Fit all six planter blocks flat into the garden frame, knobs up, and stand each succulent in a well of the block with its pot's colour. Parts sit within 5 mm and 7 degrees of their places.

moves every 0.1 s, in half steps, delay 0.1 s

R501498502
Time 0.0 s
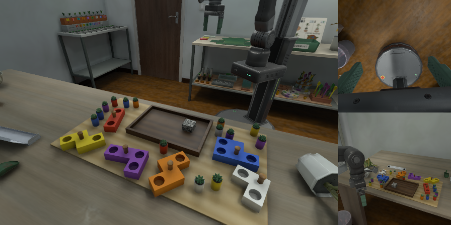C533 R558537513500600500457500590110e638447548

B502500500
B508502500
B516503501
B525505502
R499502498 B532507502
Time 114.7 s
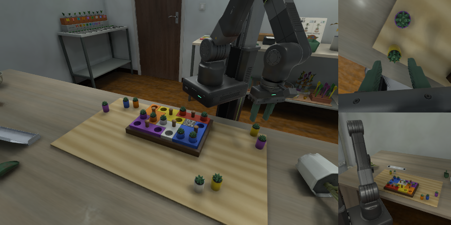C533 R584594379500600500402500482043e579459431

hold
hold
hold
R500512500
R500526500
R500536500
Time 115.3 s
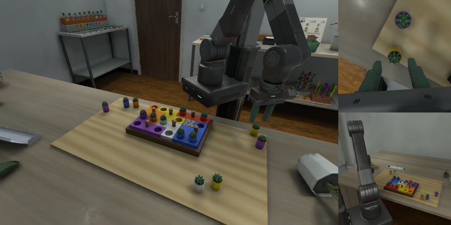C533 R584596379500600500402500482043e580459430

R498536501
R498534501
R498530501
R498524501
R498516501
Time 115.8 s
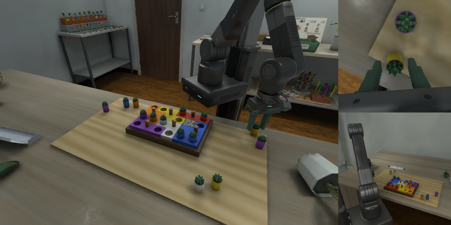C533 R584606379500600500402500482043e583465422

R498508501
hold
hold
R498498501499500498483
hold
R498500501500500500500
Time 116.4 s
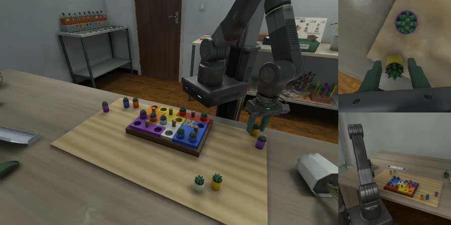C533 R584607379500600500402500482043e583466421

hold
hold
R501500502500500500497
hold
hold
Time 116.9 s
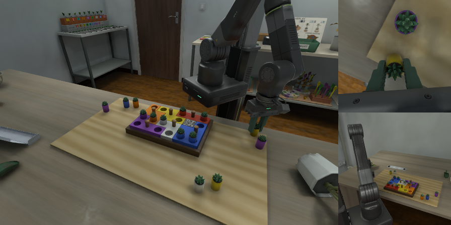C533 R584607379500600500402500482027e583466421

R498500501
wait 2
R498482501
R494464502
R485450507
R473444512
R452438517
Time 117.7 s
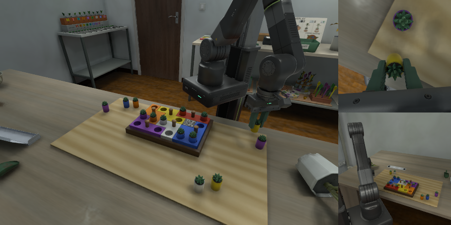C533 R582599380500600500402500481027e579460429

R430438525
R413448533
R401458538
R395470540
R393482540
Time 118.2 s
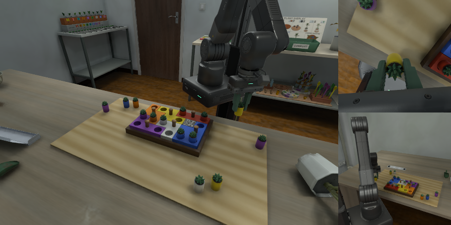C533 R563586386500600500402500482027e567452441

R390492539
R388498541
R388500541500500503500
R390500542
R391500541
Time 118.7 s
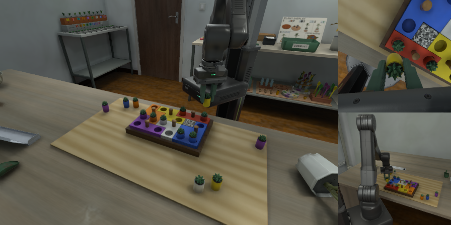C533 R531583398500600500402500482027e552450448

R390504539
R390512539
R394520538
R407532533
R425538526
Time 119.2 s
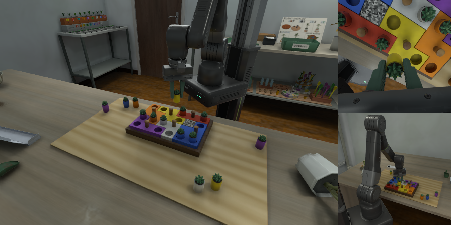C533 R502586408500600499402500482027e538453445

R453538518
R476532509
R493518504
hold
R501500502
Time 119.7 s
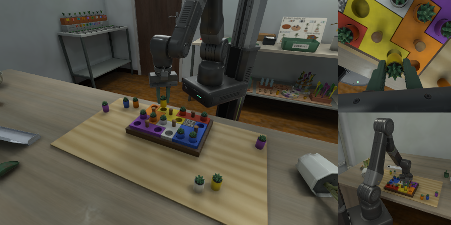C533 R493594411500600500402499482027e531456440

hold
R501502502
R501510502
R501520502498500501500
R501524502
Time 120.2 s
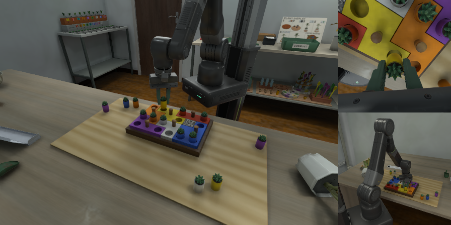C533 R493597412499600499402499482027e530457438

R501524502
R501522502
R500518500500500500513
R501510502
hold
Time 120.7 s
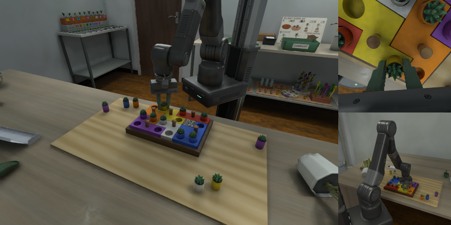C533 R493602411499600499402499482027e528460434

hold
hold
hold
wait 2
R498480501
R498460501
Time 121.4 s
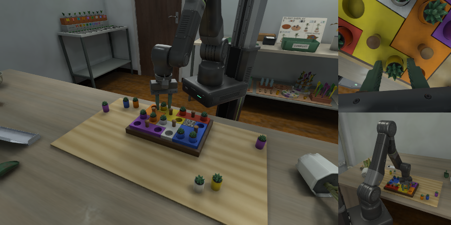C533 R493602412499600499402499482040e528460434

R501446502
R500442503
R486442509500506500500
R467446517500514500503
R444454526500526500500
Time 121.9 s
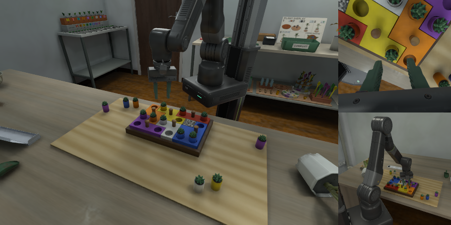C533 R491587412499600499401499485040e534454445

R427464532499540498500
R418474536499550498500
R417486538502556499500
R418496536502558499500
R420506535500558500500
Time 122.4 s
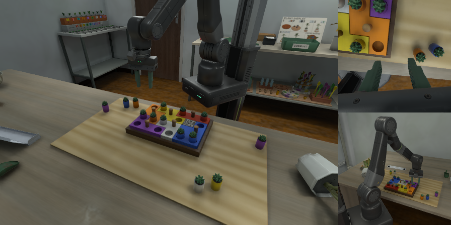C533 R468580422500600499405500533043e525454451

R418518536501556502500
R418530536501550502500
R430542532500538500500
R445548525500526500500
R467546514500516500500
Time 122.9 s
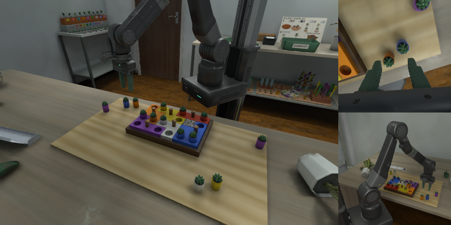C533 R448589431500600499427501568043e508462449

R485536507
R497520503
R501506502501500502500
hold
hold
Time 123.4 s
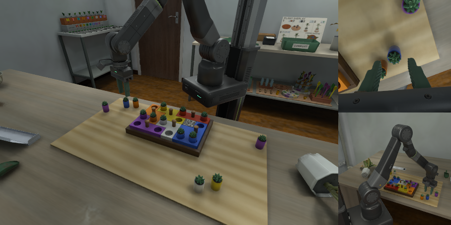C533 R446594432500600500429500570043e504465448

hold
hold
R503498500
hold
R503498500
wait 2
R501512502
R501526502
R503534500
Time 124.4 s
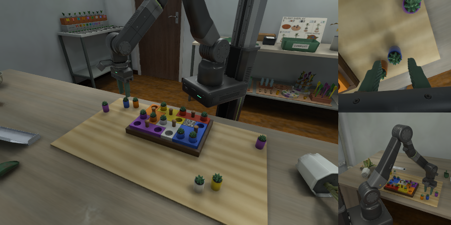C533 R446596431500600500429500570043e503465447

R503536500
R501534502
R501530502
R501524502
R500516500
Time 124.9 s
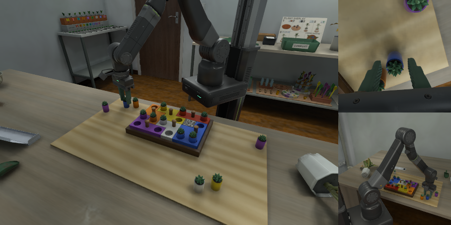C533 R446606432500600500429500570043e497471444

hold
R503500500
R503498500500500500483
hold
hold
hold
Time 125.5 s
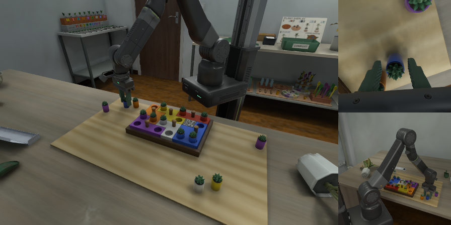C533 R446607431500600500429500570043e497472443

hold
hold
R501500502500500500497
hold
R501500502500500500496
R501500502500500500508
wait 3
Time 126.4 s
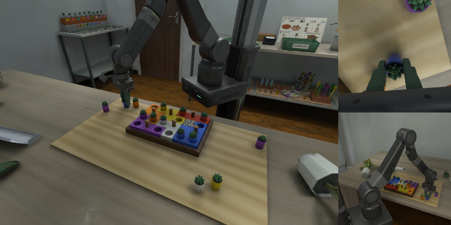C533 R446607431500600500429500570027e497472443

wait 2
R501482502
R501464502
R503450500
R505444496
R514442491
R528440484
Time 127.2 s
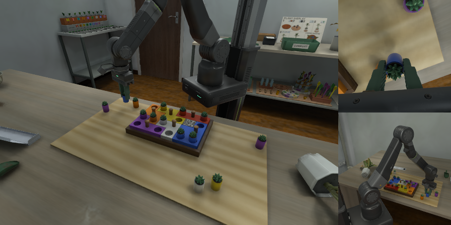C533 R447596431500600500429500570027e505465447

R549440472
R569444461
R586458450
R595472445
R598486442
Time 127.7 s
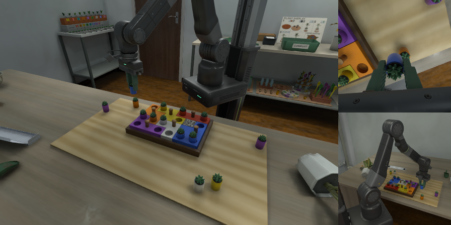C533 R461583422500600500429500570027e519457449

R601496443
R601500440
R599500441
R601500443
R601500443
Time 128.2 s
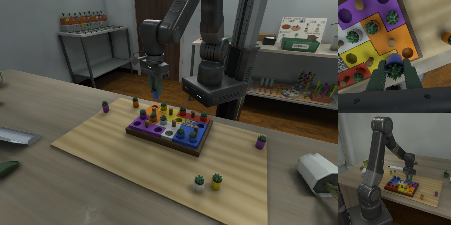C533 R491581405500600500429499570027e537453445

R599506441
R598510440
R598518440
R595526445
R583536452
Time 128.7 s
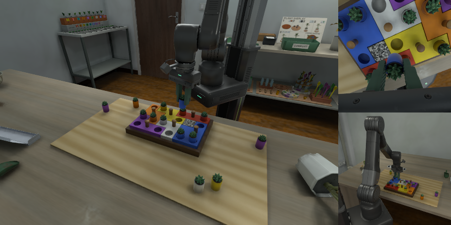C533 R515584390500600500429499570027e546453440

R565540459
R541538474
R519532489
R506518498
hold
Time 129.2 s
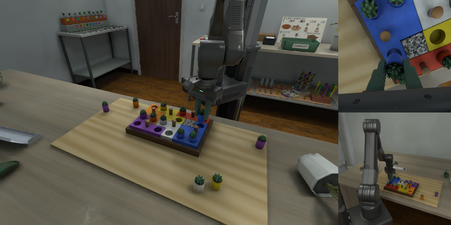C533 R530594381500600500429500570027e552459428

hold
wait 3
R497500503
hold
hold
hold
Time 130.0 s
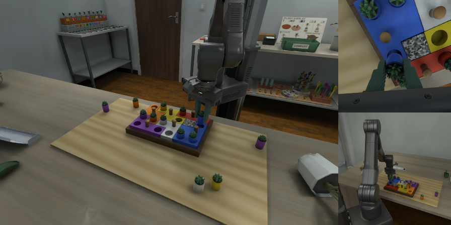C533 R530594381500600500429500570027e552459428

R500510503
R500520503499500498500
R498526501
R498524501
R500522503
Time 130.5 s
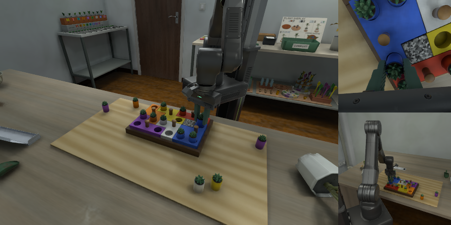C533 R530599381501600500429501570027e551461424

R500518503500500500513
hold
R500502503
R500500503
hold
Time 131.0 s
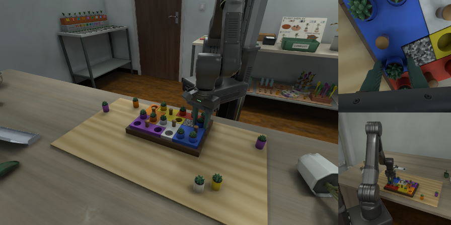C533 R530602381501600500429501570040e551463422

hold
R501480502
R501462502
R500450503
R500446500
R500444487
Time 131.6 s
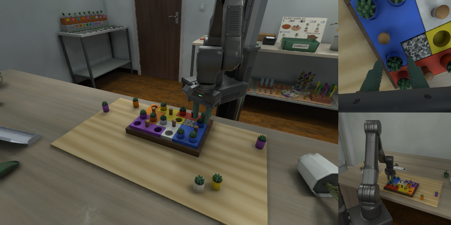C533 R530594381501600500429501570040e552458430

R500446469500500500503
R501452439
R504460414
R504472395
R505482387
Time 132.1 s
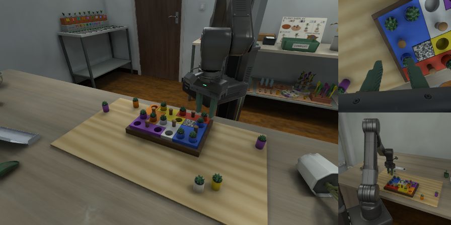C533 R530582369501600500429501570040e553457430

R505494384498500501500
R505504384
R505518387
R506532394500500500500
R504544414
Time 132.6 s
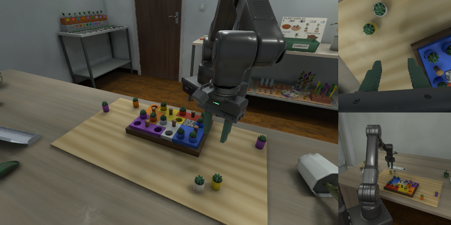C533 R532581337500600500429500570043e553471411

R503548435
R501542463
R501534486
R500518497
hold
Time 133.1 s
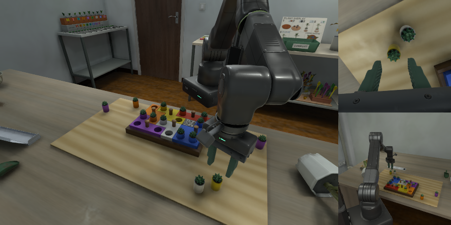C533 R532593321500600501429500570043e553485397

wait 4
R503498503
hold
hold
hold
R500512503
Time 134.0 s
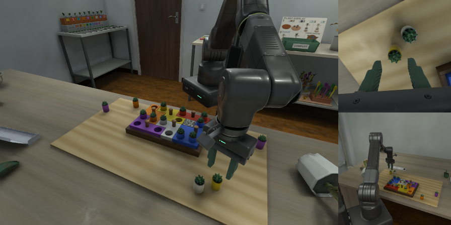C533 R533594321500600500429500570043e553485397

R501526502
R501534502
R501534502
R500534503
R500532503
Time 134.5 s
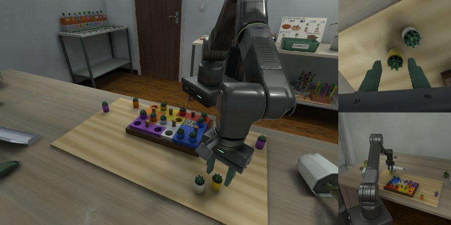C533 R533603321500600500429500570043e553489393

R500524503
R500514503
R501506502
hold
hold
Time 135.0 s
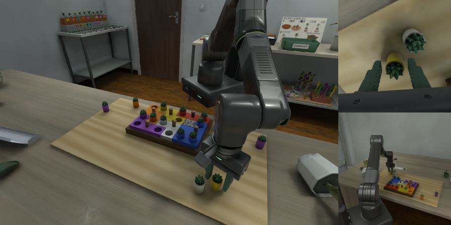C533 R533607321500600500429500570043e553492392

R500498503500500500483
hold
hold
hold
R501498502498500501497
hold
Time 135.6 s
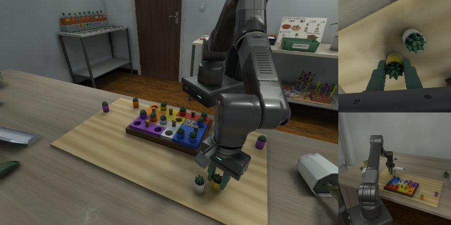C533 R533607321500600500429500570027e553491392

hold
R500498503500500500496
R500498503500500500508
R500496503
R500480503
R499462506
R497446515
R492440528
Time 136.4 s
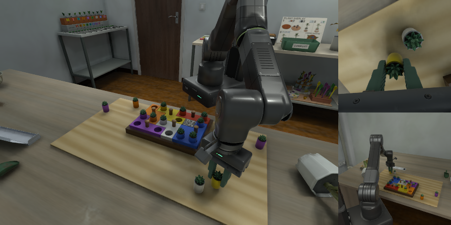C533 R533603321500600500429500570027e553489394

R485436551
R478436573
R472444591
R466456603502500499500
R464472610
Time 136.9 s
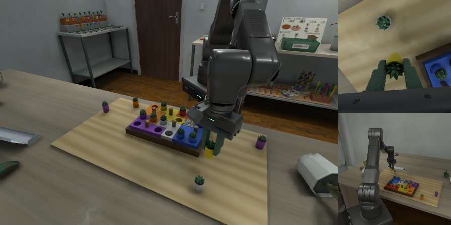C533 R528587337500600499429500570027e551473408

R464484613
R465494615
R462504614
R464512613
R464520610
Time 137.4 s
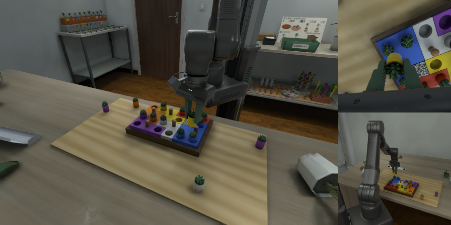C533 R518584367500600499429501570027e546460426

R470528598
R475534580
R484534552
R492528528
R496516511
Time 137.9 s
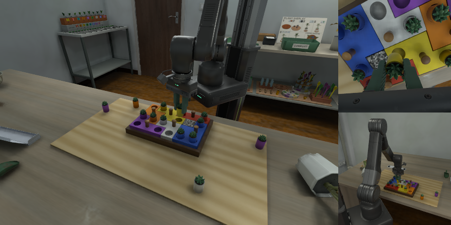C533 R510593391500600500429501570027e541458432

hold
hold
hold
R500510500
R498522501
R500526503
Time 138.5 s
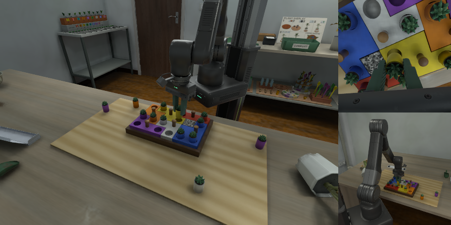C533 R509596391500600500429500570027e540459429

R501524502
R501522502
R500518503500500500513
R500510503
hold
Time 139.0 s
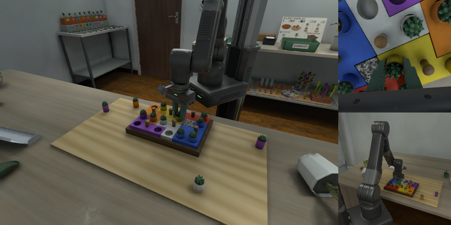C533 R509602391500600500429500570027e538462425

hold
hold
hold
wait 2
R500478500
R500458500
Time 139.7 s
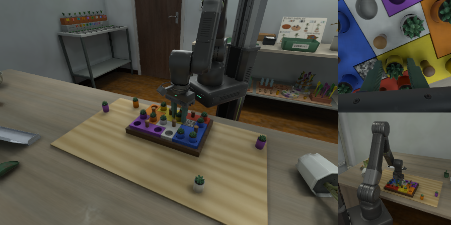C533 R509602391500600500429500570040e539461426

R500446503
R498444507
R484444516
R466446528500502500503
R443454547500508500500
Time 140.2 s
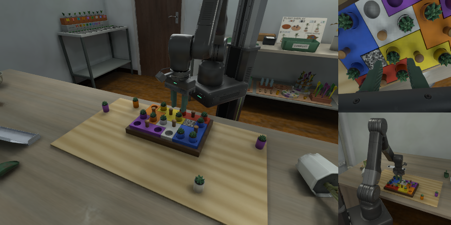C533 R507587393500600500429500570040e541454439

R423462564500512500500
R409474573500514500500
R406486575500514500500
R405496576501516502500
R405506576501518502500
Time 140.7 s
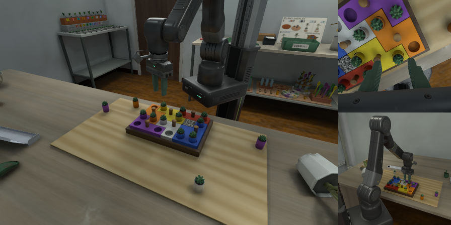C533 R485580411501600499438501578043e532452449

R406520575501516502500
R409532573501514502500
R423544561501510502500
R442550549501506502500
R465548529
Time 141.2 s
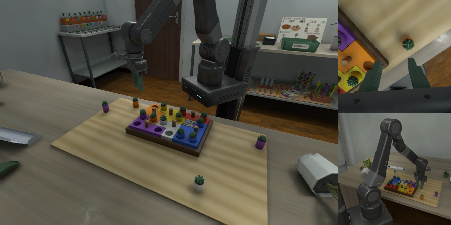C533 R463586428501600500448501585043e518457450

R484538516500502503500
R497522505
hold
R500500500500500500500
hold
